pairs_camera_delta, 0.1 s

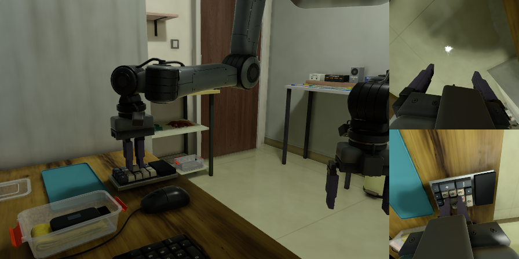R -152 86 725, 0 97 24, 85 -13 50, 17. L 332 150 580, 1 97 24, -97 -5 23, 94. Base. Camera 308, -1 -97 -24

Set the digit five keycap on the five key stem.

R: position x=+0 y=+2 z=+0 rotation rx=+0.0 ry=-0.1 rz=+0.0 grip=-5 | L: position x=+0 y=+0 z=+0 | base forward=+0 left=+0 turn_left=+0.0
